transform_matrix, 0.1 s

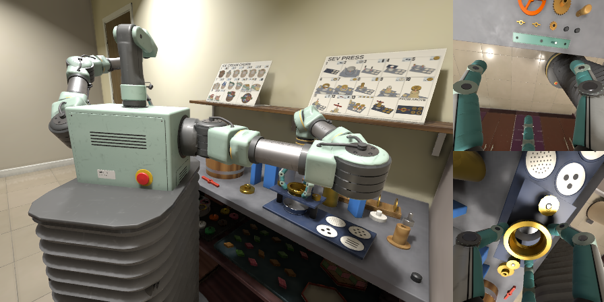R 139 -510 895, 1 -1 -100, -72 69 -2, 70, tips 0 -45 147, 36 22 146, -37 22 147. L 559 291 1096, 0 0 -100, 0 -100 0, 142, tips 0 82 147, 71 -41 147, -71 -41 147. Base. Camera -539 -323 1213, 95 10 -28, 11 -99 4
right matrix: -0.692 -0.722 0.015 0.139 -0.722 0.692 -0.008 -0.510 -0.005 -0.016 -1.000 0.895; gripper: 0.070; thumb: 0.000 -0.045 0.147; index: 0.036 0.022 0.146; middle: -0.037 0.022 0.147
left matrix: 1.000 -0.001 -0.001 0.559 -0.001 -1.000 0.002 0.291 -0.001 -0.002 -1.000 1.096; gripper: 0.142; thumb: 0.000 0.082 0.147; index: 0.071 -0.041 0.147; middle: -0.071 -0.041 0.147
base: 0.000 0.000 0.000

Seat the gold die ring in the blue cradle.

right matrix: -0.691 -0.723 0.015 0.139 -0.723 0.691 -0.009 -0.509 -0.004 -0.017 -1.000 0.894; gripper: 0.053; thumb: 0.000 -0.034 0.144; index: 0.020 0.014 0.142; middle: -0.020 0.013 0.143
left matrix: 1.000 0.000 -0.001 0.559 0.000 -1.000 0.001 0.291 -0.001 -0.001 -1.000 1.095
